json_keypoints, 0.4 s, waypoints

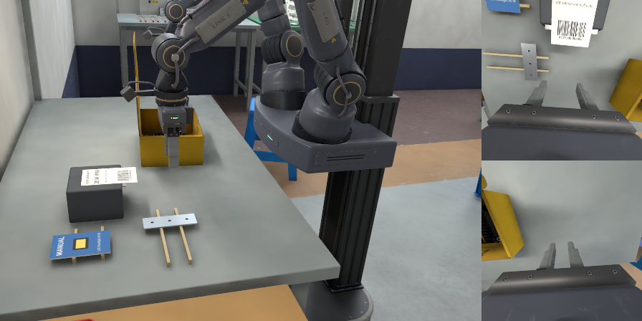R 403 -282 139, 0 0 -100, -8 -100 0, 24. L 497 295 120, 0 0 -100, -2 -100 0, 58. Base. Camera 622 1189 523, -28 -87 -41, -96 28 6
{"right": {"points": [403.7, -282.4, 258.5, 404.9, -260.1, 138.6, 401.5, -304.2, 138.5]}, "left": {"points": [497.5, 294.2, 240.1, 496.2, 255.4, 120.0, 497.8, 333.7, 120.2]}, "base": [0.0, 0.0, 0.000]}

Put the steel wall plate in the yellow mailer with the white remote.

{"right": {"points": [403.8, -282.0, 258.6, 404.9, -259.8, 138.6, 401.6, -303.9, 138.5]}, "left": {"points": [514.0, 390.5, 221.2, 513.8, 352.3, 100.9, 513.8, 430.7, 101.5]}, "base": [0.0, -0.1, 0.000]}
